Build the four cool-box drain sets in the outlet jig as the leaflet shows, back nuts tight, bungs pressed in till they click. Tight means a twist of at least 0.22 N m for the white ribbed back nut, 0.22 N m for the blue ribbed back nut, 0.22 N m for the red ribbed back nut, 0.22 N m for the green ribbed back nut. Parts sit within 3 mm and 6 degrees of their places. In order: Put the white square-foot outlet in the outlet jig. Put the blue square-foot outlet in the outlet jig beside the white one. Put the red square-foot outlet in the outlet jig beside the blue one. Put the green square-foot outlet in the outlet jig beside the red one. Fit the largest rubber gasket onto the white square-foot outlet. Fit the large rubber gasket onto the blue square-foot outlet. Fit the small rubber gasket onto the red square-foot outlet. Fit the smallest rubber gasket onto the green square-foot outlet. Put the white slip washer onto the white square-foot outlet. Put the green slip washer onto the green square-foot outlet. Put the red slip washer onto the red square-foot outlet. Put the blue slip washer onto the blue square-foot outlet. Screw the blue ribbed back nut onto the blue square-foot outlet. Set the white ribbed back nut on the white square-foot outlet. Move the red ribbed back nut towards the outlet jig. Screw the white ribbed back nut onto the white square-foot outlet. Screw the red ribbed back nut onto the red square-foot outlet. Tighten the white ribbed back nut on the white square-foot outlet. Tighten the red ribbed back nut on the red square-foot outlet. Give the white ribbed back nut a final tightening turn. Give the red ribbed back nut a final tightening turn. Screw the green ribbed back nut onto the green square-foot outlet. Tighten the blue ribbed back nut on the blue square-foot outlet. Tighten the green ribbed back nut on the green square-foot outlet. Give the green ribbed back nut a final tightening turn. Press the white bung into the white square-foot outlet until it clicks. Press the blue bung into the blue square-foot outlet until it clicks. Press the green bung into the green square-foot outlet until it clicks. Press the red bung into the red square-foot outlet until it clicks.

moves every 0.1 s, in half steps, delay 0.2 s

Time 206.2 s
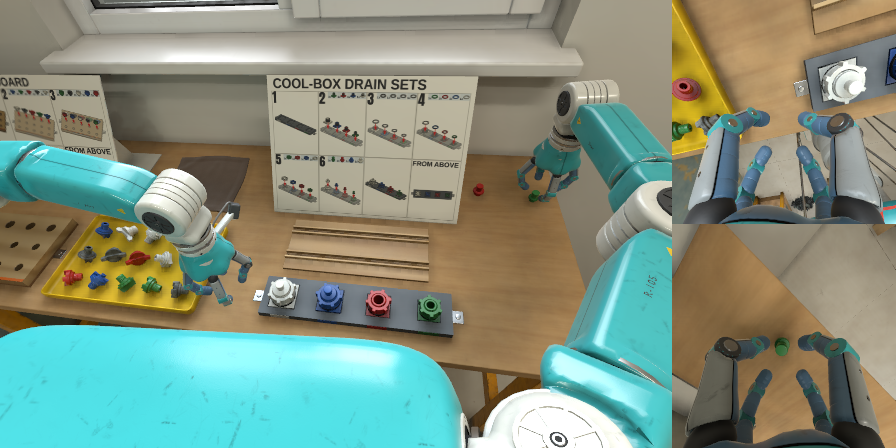C551 R601647386504600505482506402042t500472623i528500623m500528623r472500623e586588312 L440634327500600500594500535045t500529623i530500623m500470623r470500623e369570337

R500512500m500496500r504500500
Rt500502499i496500498m500497499r502500499
Rt500507497i490500496m500491496r509500497
Rt500502499i497500499m500498499r501500499
Rt500501501i500500501m500499501r500500501
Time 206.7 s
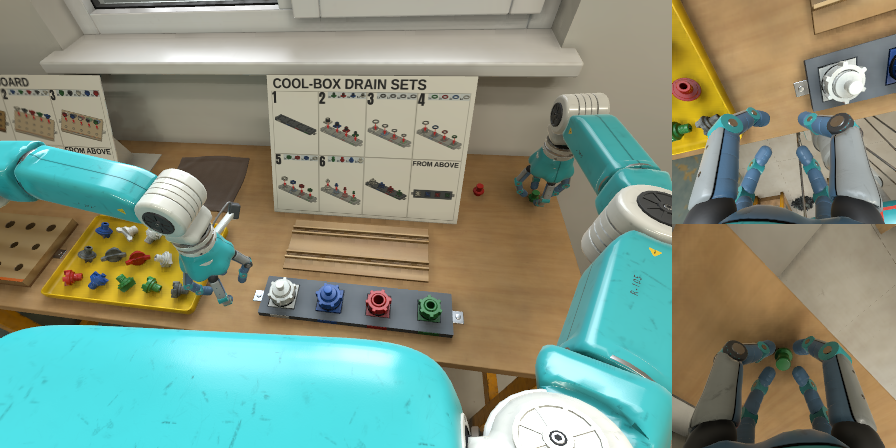C551 R601652386504600505482506402030t500479623i521500623m500522623r478500622e584590313 L440634327500600500594500535045t500529623i530500623m500470623r470500623e369570337

Rt500507502i494500502m500493502r506500502
Rt500508501r508500501
R500498500501498498500t500505500i496500500m500496500r510500500
Rt500503500i496500500m500495500r505500500
R499498497500500500500t500503498i496500498m500495498r503500498
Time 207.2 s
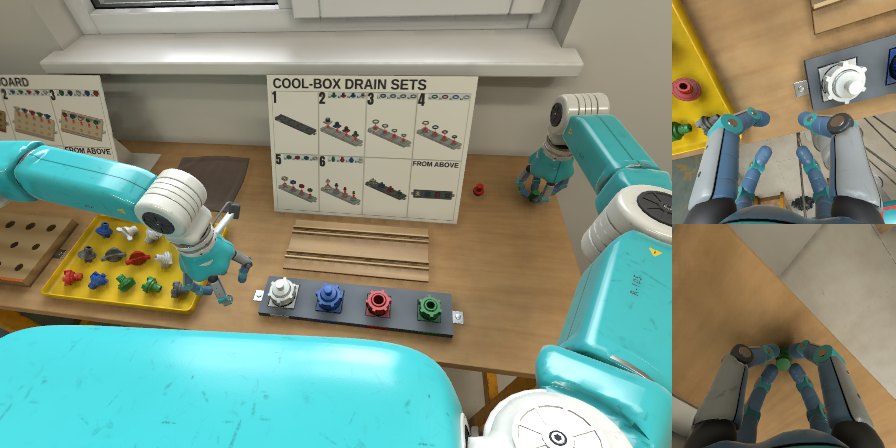C551 R601652387505600505482506402014t500487623i513500623m500514623r485500623e585590313 L440634327500600500594500535045t500529623i530500623m500470623r470500623e369570337

Rt500508496i488500494m500488494r509500495
Rt500513493i482500489m500482489r516500490
R498492499t500512493i482500489m500482489r516500490
R499472497r517500490
R495450492i482500489
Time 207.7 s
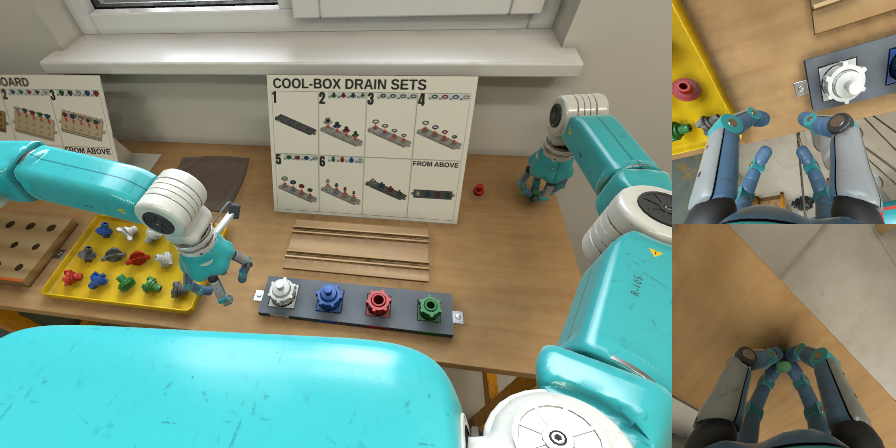C551 R601652386505600505482506402008t500490622i511500622m500512623r488500622e585590313 L440634327500600500594500535045t500529623i530500623m500470623r470500623e369570337

R476434475499500502500
R454432453
R436450434497500501500
R421474420
R411488413498500503500
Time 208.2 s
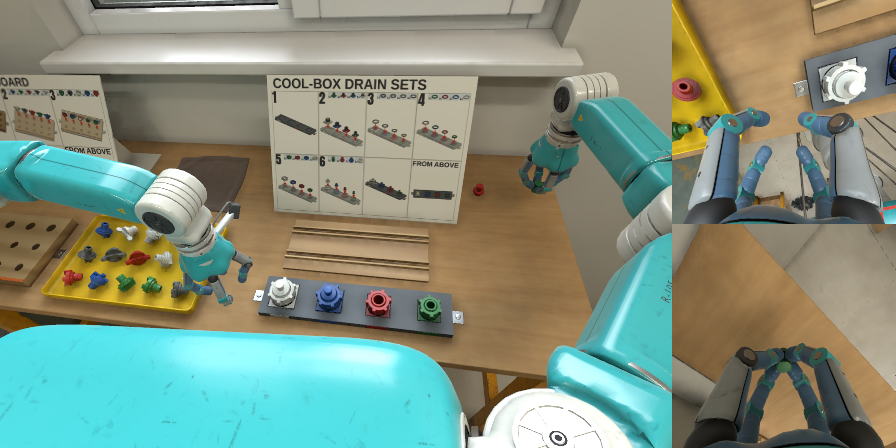C551 R594638380504600505482506402008t500490622i511500622m500512623r488500622e595583303 L440634327500600500594500535045t500529623i530500623m500470623r470500623e369570337

R409494409498500503500
R407494408496500502500
R405494407496500502500
R405494407
R405494407498500503500
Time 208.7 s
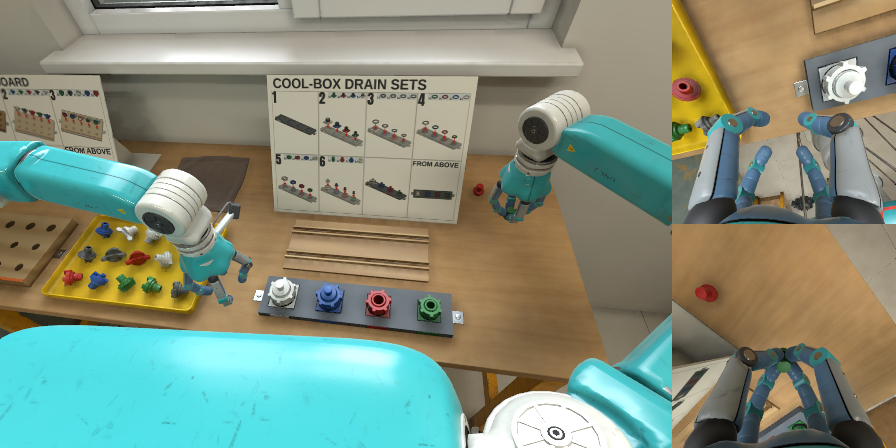C551 R570635356503600503483504402008t500490622i511500622m500512622r488500622e604580291 L440634327500600500594500535045t500529623i530500623m500470623r470500623e369570337

R404496409
R404496409496500502500
R413496414495500504500
R422498423
R437506440
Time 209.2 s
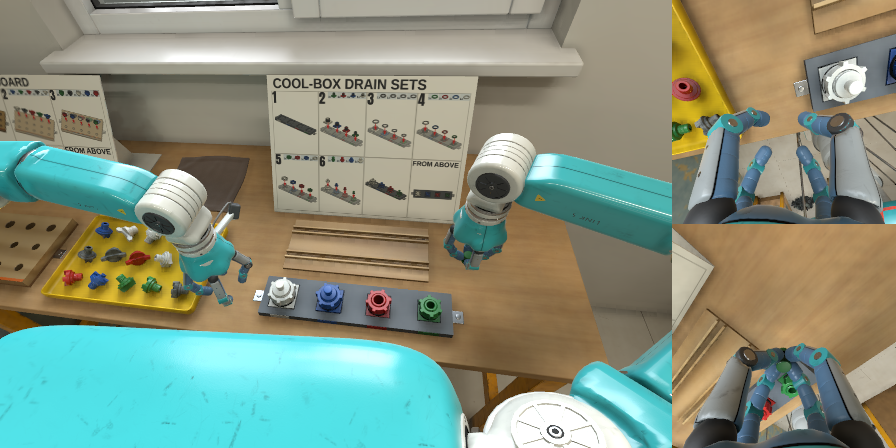C551 R544635332502600501483502402008t500490622i511500622m500511622r488500622e603580292 L440634327500600500594500535045t500529623i530500623m500470623r470500623e369570337

R455512459
R476510477
R492502490499500502500
hold
hold
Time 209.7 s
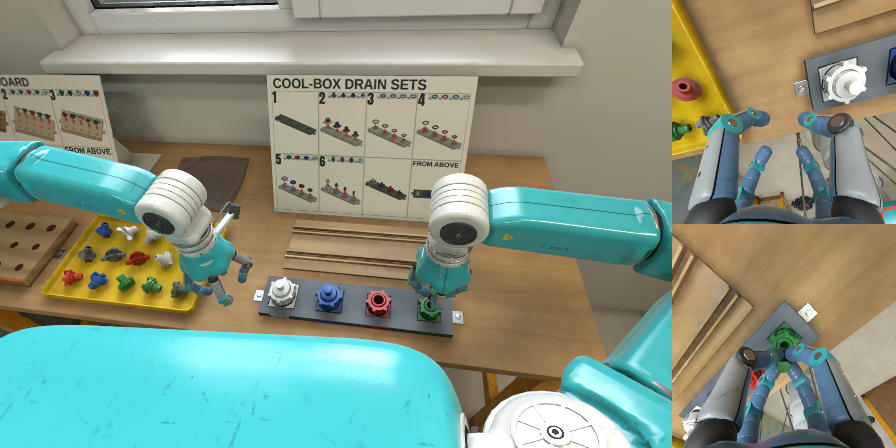C551 R531637320501600500483500402008t500490622i511500622m500511622r488500622e600584297 L440634327500600500594500535045t500529623i530500623m500470623r470500623e369570337

R500508500494500501500
R498520499490500501500
R498522499
R500514500498500499500
R501510498
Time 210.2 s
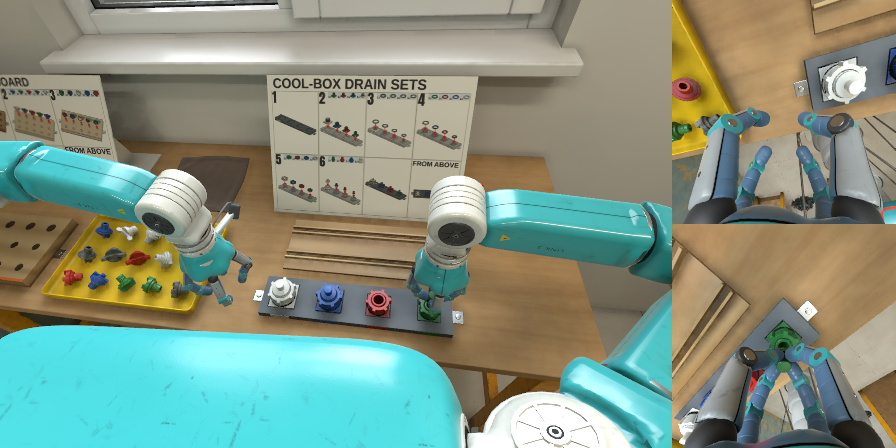C551 R531640319500600496483496402008t500490622i511500622m500511622r488500622e599587297 L440634327500600500594500535045t500529623i530500623m500470623r470500623e369570337

R499508497
R499508497
R501510498
R501512498
R501514498
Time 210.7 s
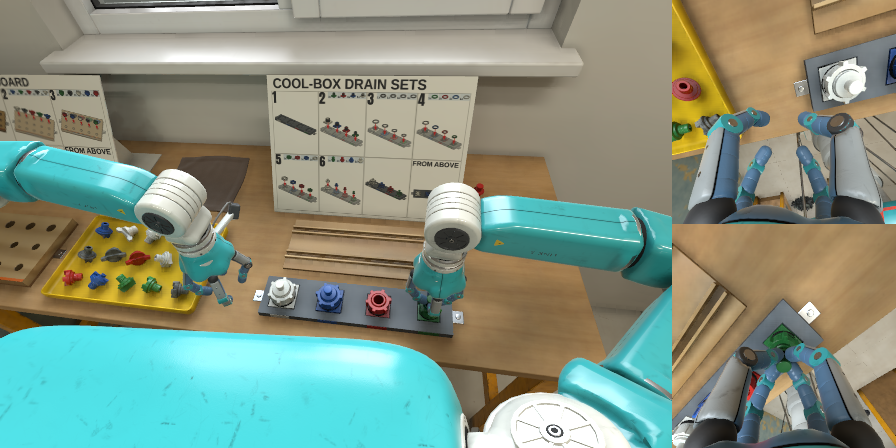C551 R531643320500600496483496402008t500490622i511500622m500511622r488500622e599588297 L440634327500600500594500535045t500529623i530500623m500470623r470500623e369570337

R501514498
R501514498
hold
hold
R501510498
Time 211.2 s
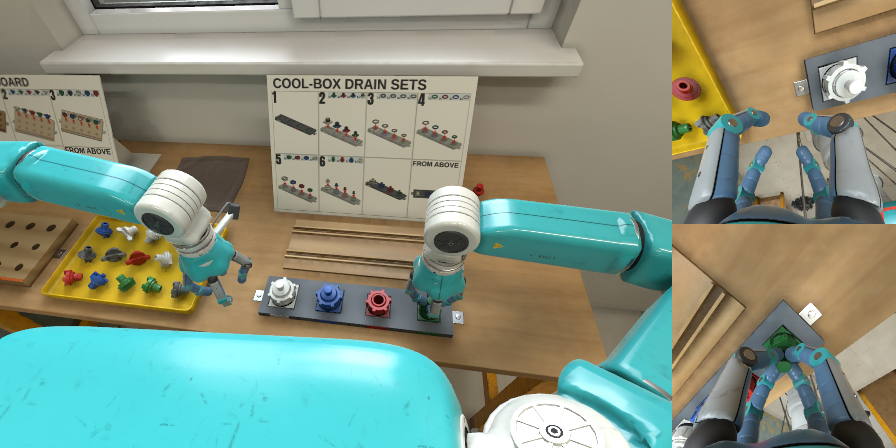C551 R531644320500600496483496402008t500490622i511500622m500511622r488500622e599589297 L440634327500600500594500535045t500529623i530500623m500470623r470500623e369570337

R501506498
R499504497
hold
hold
R500498500
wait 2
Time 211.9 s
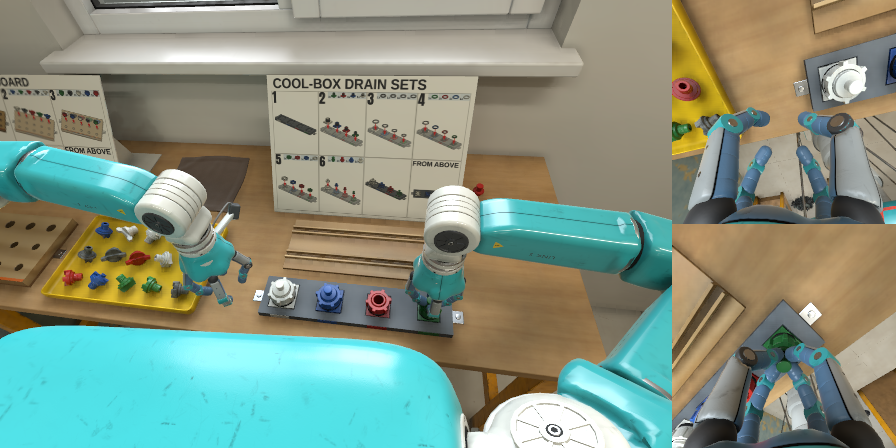C551 R531644320500600496483496402008t500490622i511500622m500511622r488500622e599589297 L440634327500600500594500535045t500529623i530500623m500470623r470500623e369571337

hold
hold
hold
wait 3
R499500497t500506497i490500495m500491495r509500495
R499502497t500499500i499500500m500499500r501500500
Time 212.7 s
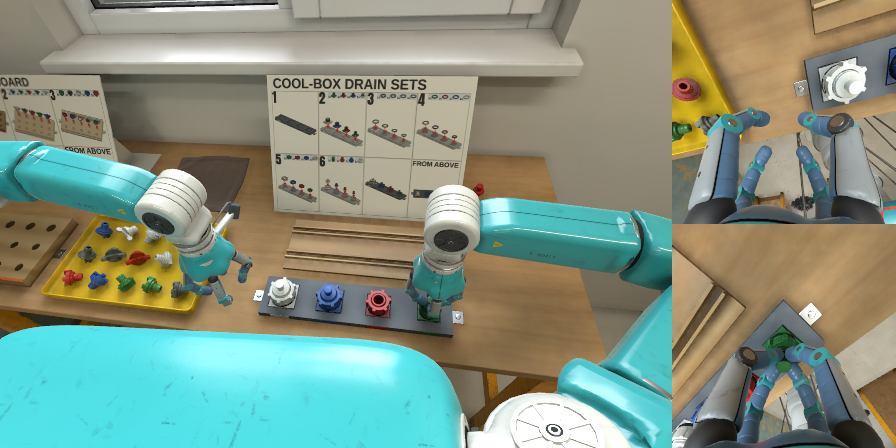C551 R531644320500600495483495402008t500490622i511500622m500511622r488500622e599589297 L440634327500600500594500535045t500529623i530500623m500470623r470500623e369570337

Rt500498500i502500500m500502500r498500500
Rt500497500i503500500m500503500r497500500
Rt500496500i505500500m500504500r496500500
R499498497t500491500i510500500m500508500r491500500
R501486498500498500500t500481501i519500501m500515501r485500501
R501472498t500483501i514500501r488500501
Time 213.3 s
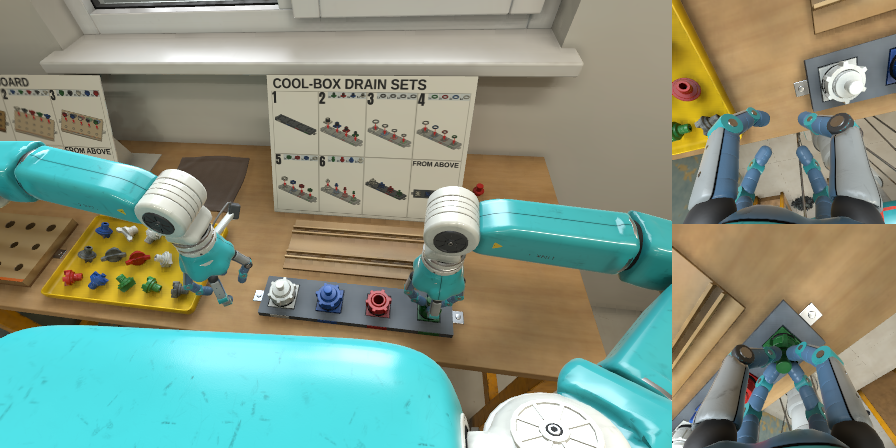C551 R531644320500600495483496402018t500485622i515500622m500516622r483500622e599589297 L440634327500600500594500535045t500529623i530500623m500470623r470500623e369571337

R500458500t500491501
R504452501500502500500t500499500r496500500
R528462511500508500500r498500500
R556478524502514501500t500501500
R582492539502520501500
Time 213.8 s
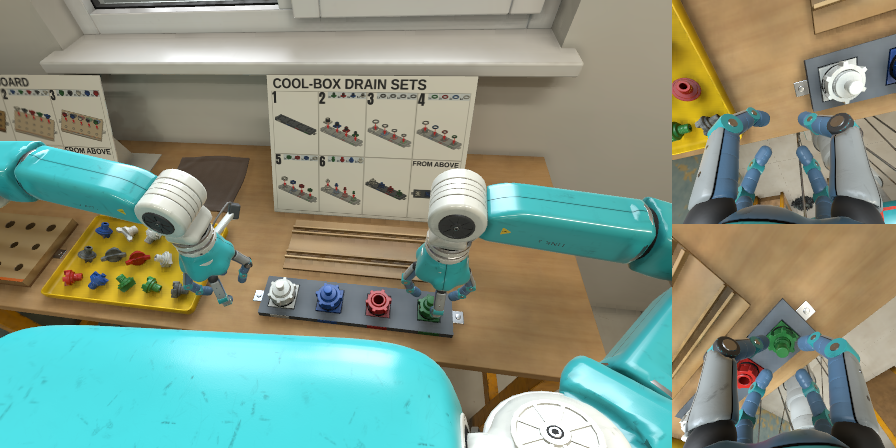C551 R534635321500600496481496402045t500470623i529500623m500529623r471500623e600583296 L440634327500600500594500535045t500529623i530500623m500470623r470500623e369570337

R598500554502524501500
R600506570504526501500
R596508579504528501500
R586508592503528502500
R573508600503528502500
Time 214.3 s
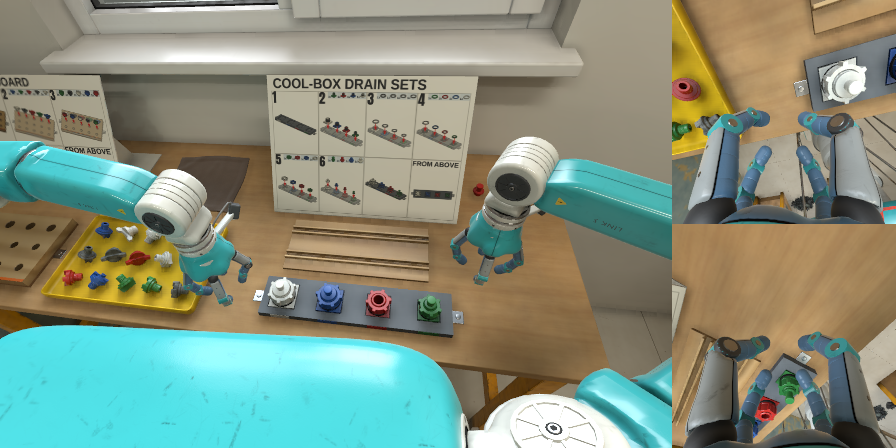C551 R559636337498600498459497409045t500471623i529500623m500529623r471500623e607579284 L440634327500600500594500535045t500529623i530500623m500470623r470500623e369570337

R558508609504526501500
R543508617504526501500
R527508623503528502500
R513508623503528502500
R501510615504526501500
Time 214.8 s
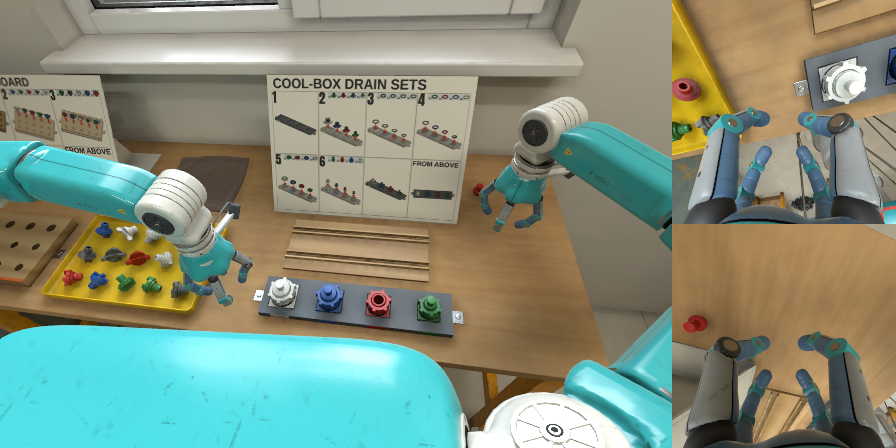C551 R574640368496600501437498422045t500471623i529500623m500529623r471500623e598586298 L440634327500600500594500535045t500529623i530500623m500470623r470500623e369570337

R493512603504522501500
R489514579504518501500
R488516554503512499500
R493508526503506499500
R496500507
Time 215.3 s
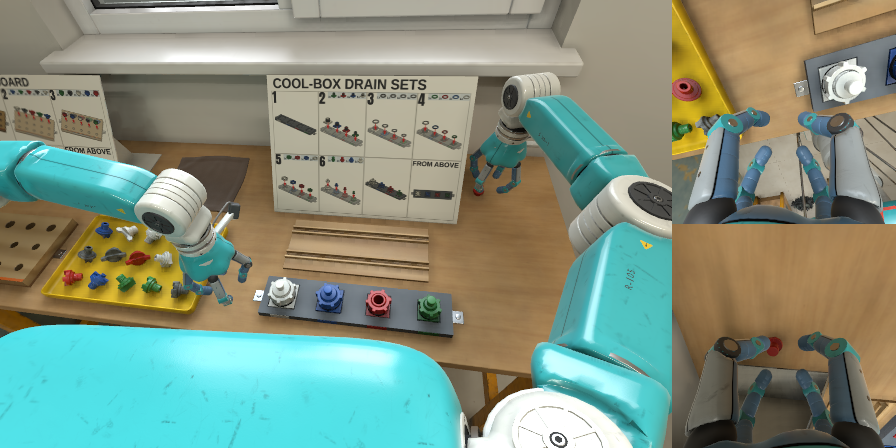C551 R574645392495600504423498436045t500471623i529500623m500529623r471500623e578589318 L440634327500600500594500535045t500529623i530500623m500470623r470500623e369570337

hold
R498496499500500500500
hold
hold
R498512499t500504500i496500500m500495500r504500500
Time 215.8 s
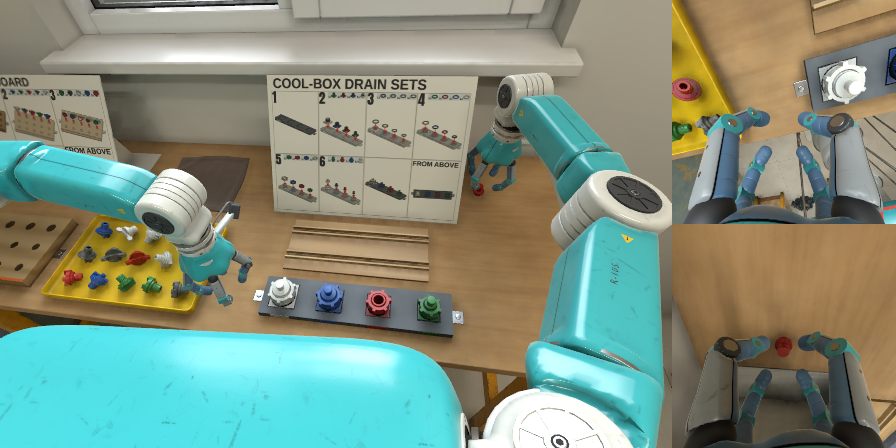C551 R573645394495600504423499436045t500471623i529500623m500529623r471500623e577589319 L440634327500600500594500535045t500529623i530500623m500470623r470500623e369570337

R497526501t500505500i495500500m500494500
R497530501t500505500i495500500r504500500
R496522499t500505500i495500500m500495500r504500500
R497512498i496500500r504500500
Rt500503499i495500498m500494498r505500499
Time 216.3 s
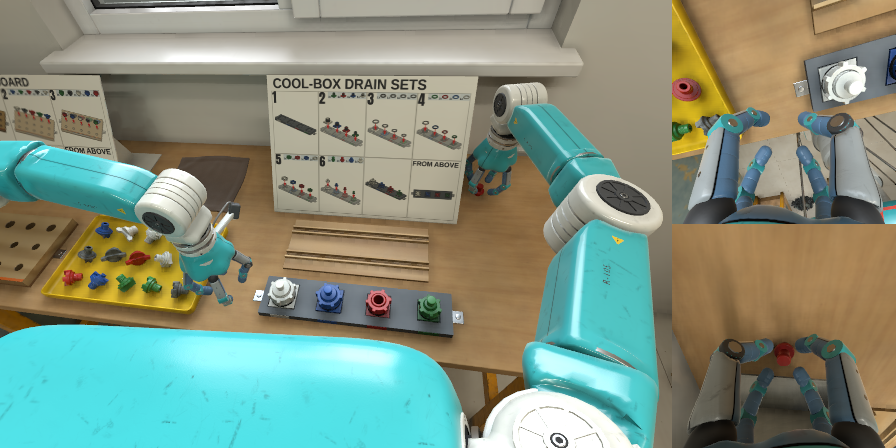C551 R573651394495600504423499436033t500476623i524500623m500523623r475500623e575592319 L440634327500600500594500535045t500529623i530500623m500470623r470500623e369570337

Rt500501500i498500500m500499500r502500500
R500496500
hold
Rm500501500
Rt500504500i496500500m500496500r503500500
Rt500511500i489500500m500495500r511500500
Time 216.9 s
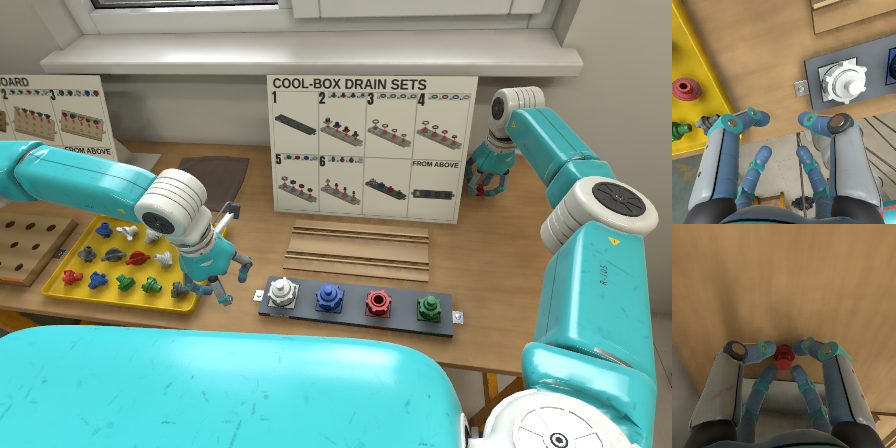C551 R573652394495600504423499436028t500479623i521500623m500521623r478500623e575592319 L440634327500600500594500535045t500529623i530500623m500470623r470500623e369570337

R499498497500498500500t500510500i492500500m500495500
Rt500505500m500494500r505500500
Rt500502500i496500500m500494500r505500500
Ri498500499m500498499r501500499
R502494497502502501500t500506497i491500495m500492495r509500495
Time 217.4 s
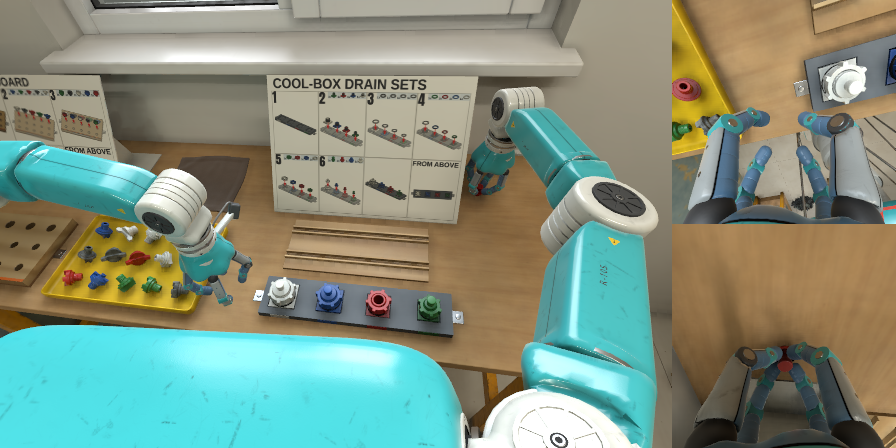C551 R573652394495600504423499436013t500488623i513500623m500515624r487500623e575592319 L440634327500600500594500535045t500529623i530500623m500470623r470500623e369570337

R504482486503514502500t500511494i484500491m500486491r515500491
R505470470504526505500t500511493i482500490m500484491r517500490
R498464448505538510500t500511493i481500489m500484491r519500489
R489466429506544513500t500512493i480500488m500483490r520500488
R473470413505540510500
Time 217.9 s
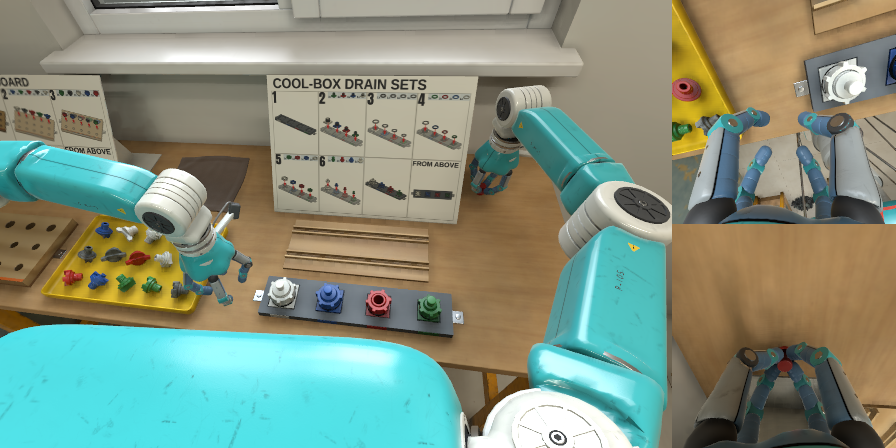C551 R573648390493599508415498447009t500490622i513500623m500513622r487500623e586591311 L440634327500600500594500535045t500529623i530500623m500470623r470500623e369570337

R451476399503532509500
R431482398
R416484405498496499500e525482466
R406484413495478492500
R400484418495468490500
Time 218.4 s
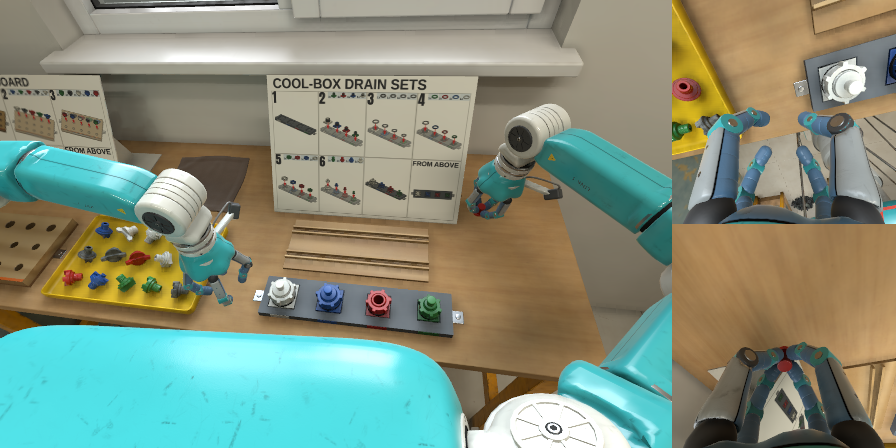C551 R560642365489598514405493471009t500490622i513500623m500512622r487500623e601588294 L440634327500600500594500535045t500529623i530500623m500470623r470500623e369570337

R398486422495462490500
R397490423493458488500
R399490424492460490500i484500491r517500491
R400490423491464492500
R409490424493470493500
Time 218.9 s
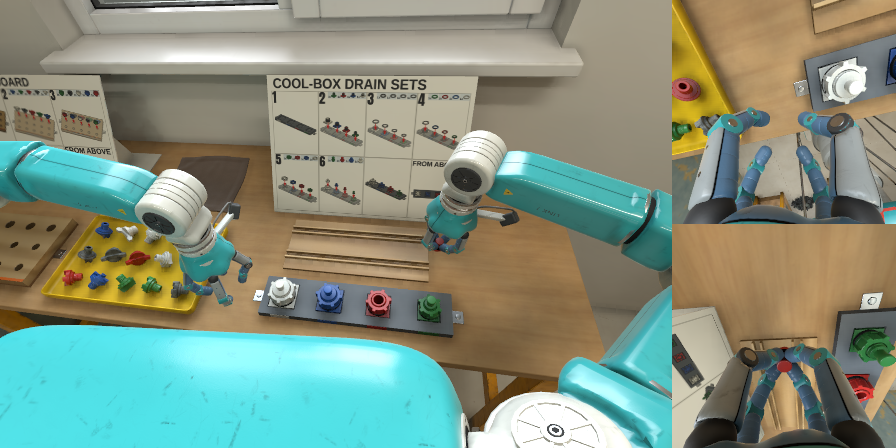C551 R533639343495600506419500442008t500490622i511500622m500512622r489500622e595588302 L440634327500600500594500535045t500529623i530500623m500470623r470500623e369570337

R419486430494476494500
R433490442495482497500
R449496457497488498500
R470498473
hold
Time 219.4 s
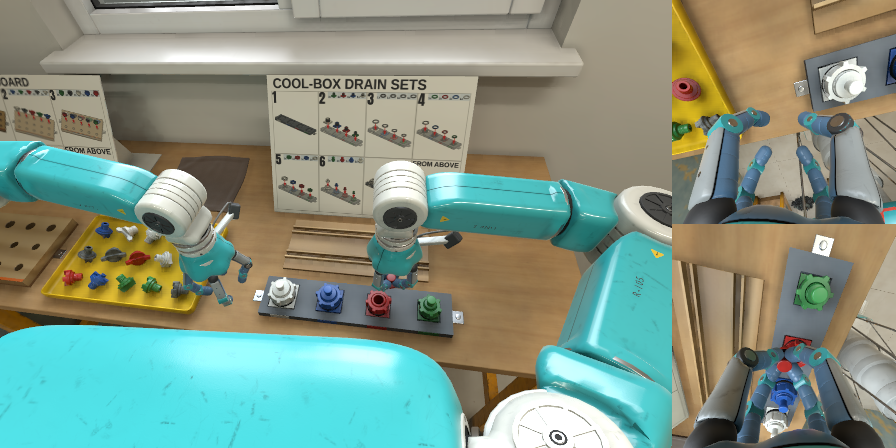C551 R511637325500600500434500424008t500490622i511500622m500512622r489500622e581591315 L440634327500600500594500535045t500529623i530500623m500470623r470500623e369570337

hold
R500500500
R497510498501500496500
R495520497500500488500
R496518499
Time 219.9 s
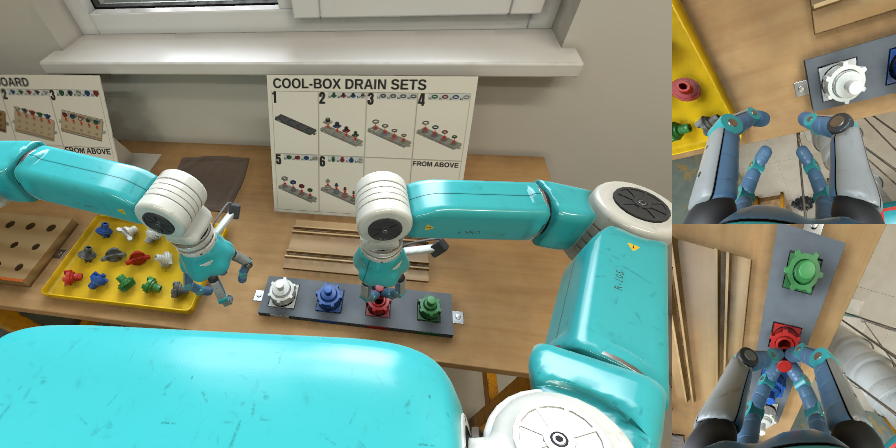C551 R508638323501600500435501424008t500490622i511500622m500512622r489500622e579592317 L440634327500600500594500535045t500529623i530500623m500470623r470500623e369570337

R498514499
R501510498
R501508498i485500492
R501510498
R501512498
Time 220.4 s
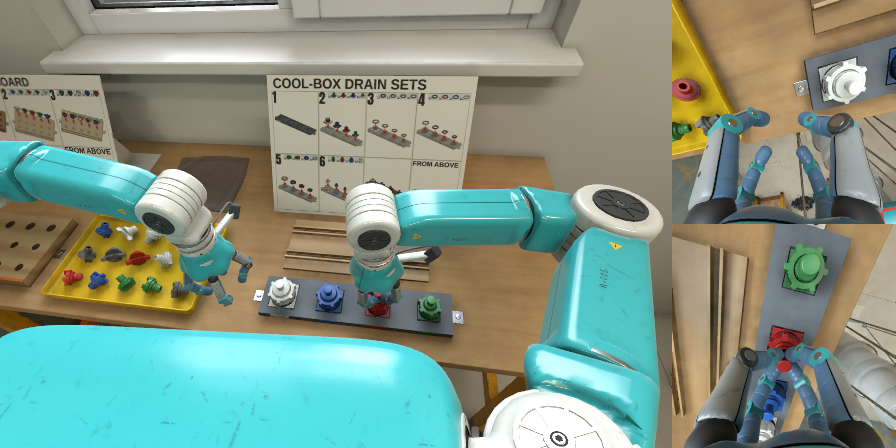C551 R508642323506600500435504424008t500490622i511500622m500512622r489500622e577594318 L440634327500600500594500535045t500529623i530500623m500470623r470500623e369570337

R501512498
R500514500
R500514500
R501516498i483500490r517500490
L500498500
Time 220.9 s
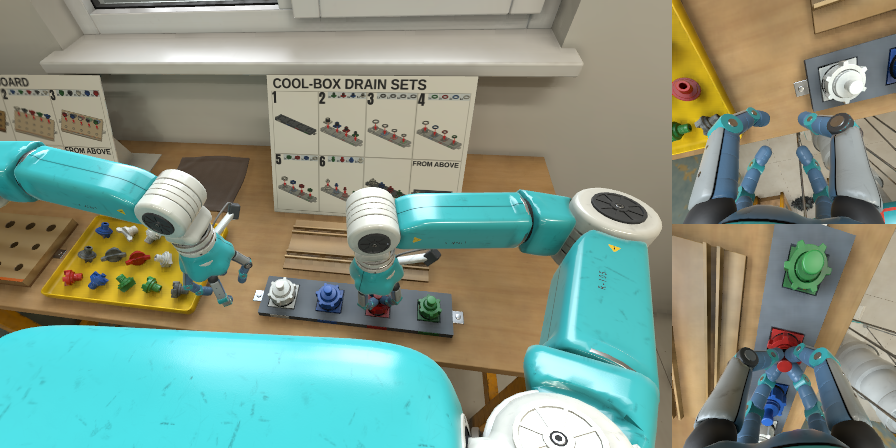C551 R508644323505600501435504424008t500490622i511500622m500512622r489500622e577595317 L440634327500600500594500535045t500529623i530500623m500470623r470500623e369570337

hold
R498512499
R498508499
R499506497
hold
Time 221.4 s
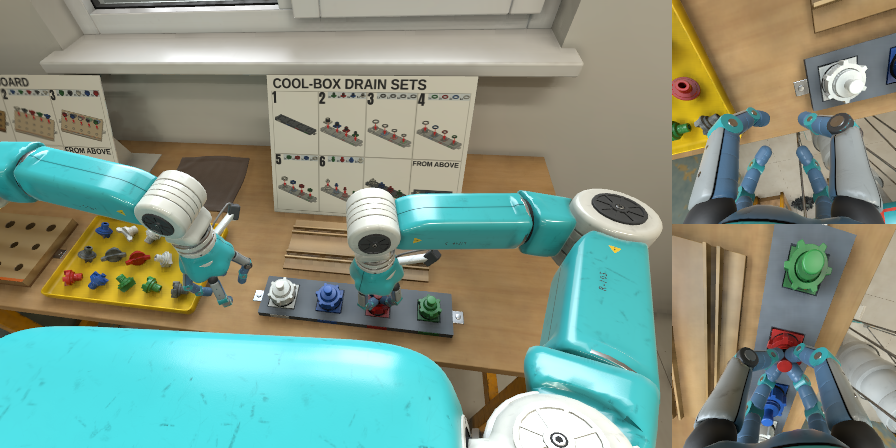C551 R508644323505600500435504424008t500490622i511500622m500512621r489500622e577595317 L440635327500600500594500535045t500529623i530500623m500470623r470500623e369571337

hold
R500498500500500500500
hold
hold
hold
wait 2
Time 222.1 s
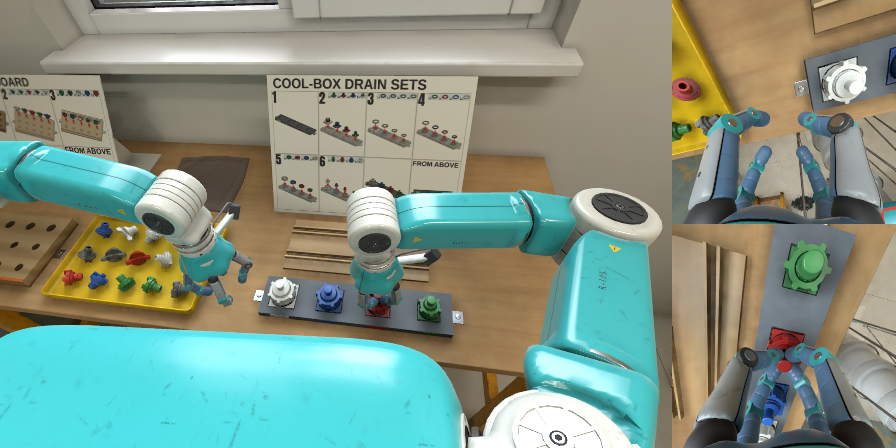C551 R508644323505600500435504424008t500490622i511500622m500512622r489500622e577595317 L440634327500600500594500535045t500529623i530500623m500470623r470500623e369570337

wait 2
R499502497500498500500t500509495i487500493m500488494r513500493 L498470499t500505500i505500500m500495500r495500500
R499504497t500503498i496500498m500496498r504500498 L496440499t500512500i512500500m500488500r488500500
R499504497499498497500t500499500i501500500m500501500r499500500 L488418500
Rt500498500i502500500m500503500r498500500 L476410501
Rt500497500i504500501m500504501r496500501 L454428501t500503500
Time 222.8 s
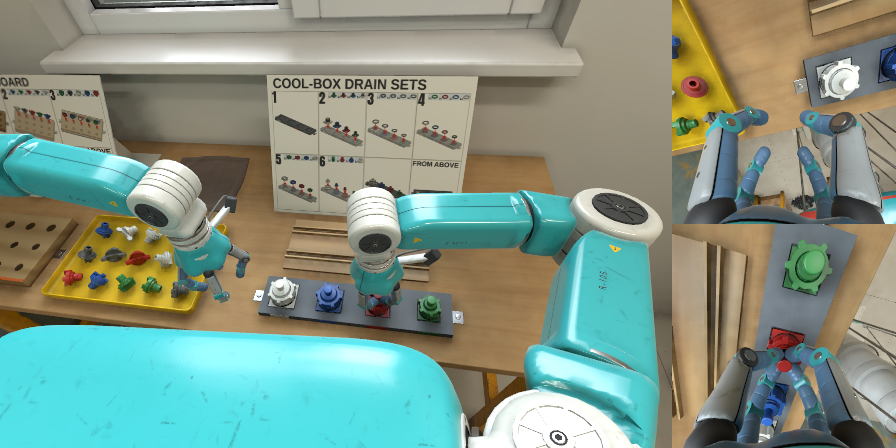C551 R508644323505600501436504423009t500489623i511500622m500512621r489500621e577595317 L439626327500600500594500535059t500537623i536500623m500464623r464500623e367564336

R499500497500500500500t500495500i505500501m500506501r494500501 L438456503
R499490497t500484500i516500501m500517502r483500502 L443486503
R498476499t500478500i528500501m500530501r471500501 L461504501
R500460500t500476501i528500501m500528501r470500501e500462507 L481506500
R499448497t500484500i518500500m500516500r482500500e502442508
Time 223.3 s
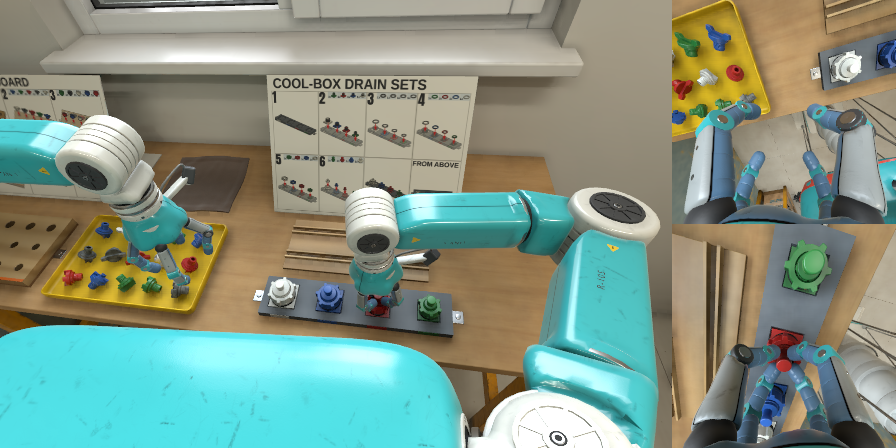C551 R508643323506600500436504423029t500479623i520500622m500521622r480500622e577594318 L427614328500600500594500535069t500541623i541500623m500459623r459500623e353560327

R499438497501500503500i508500500m500506500r493500500e502444504
R504432498
R514416497499500504500
R525408498499500504500
R544424495499500504500
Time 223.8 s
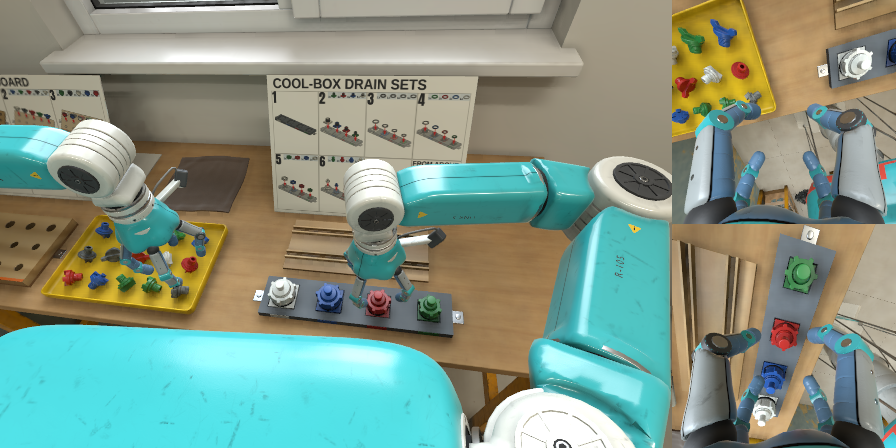C551 R508627323504600500436503423070t500459623i542500623m500542623r458500623e579580318 L425615328500600500594500535069t500541623i541500623m500459623r459500623e353560327

R559452493
R557482494499500502500
R543502497499500502500
R521508497
R507502497
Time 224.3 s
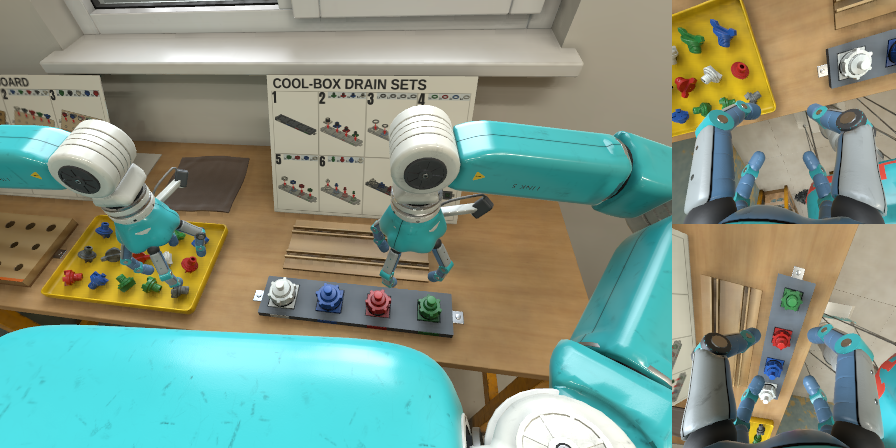C551 R521614322501600500436501423070t500459623i542500623m500542623r458500623e591574307 L425615328500600500594500535069t500541623i541500623m500459623r459500623e353560327

hold
hold
hold
hold
hold
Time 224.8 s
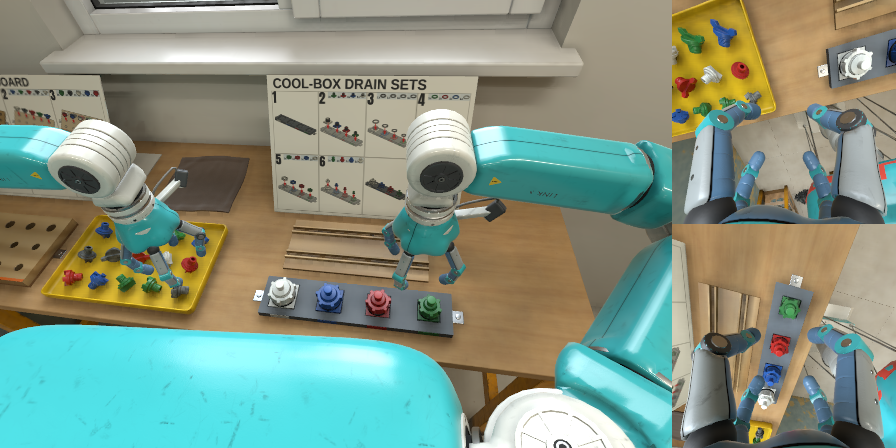C551 R523615322501600500436500423070t500459623i542500623m500542623r458500623e592574306 L425615328500600500594500535069t500541623i541500623m500459623r459500623e353560327

hold
hold
hold
hold
hold
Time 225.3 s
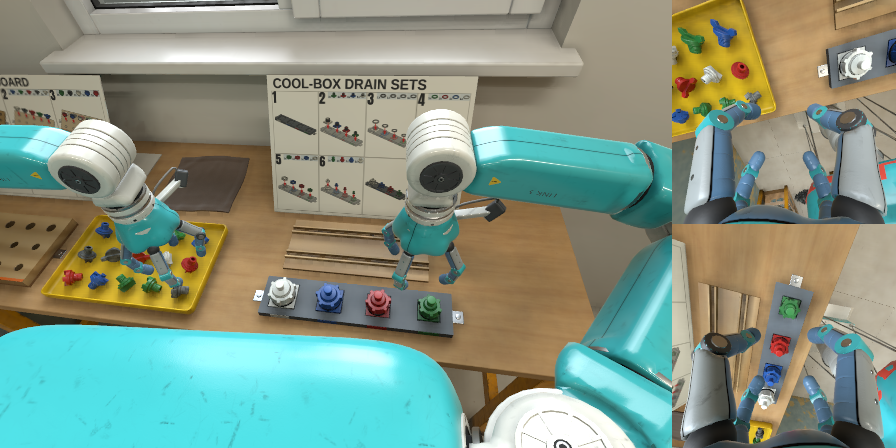C551 R523615322501600500436500423070t500459623i542500623m500542623r458500623e592574306 L425615328500600500594500535069t500541623i541500623m500459623r459500623e353560327

done
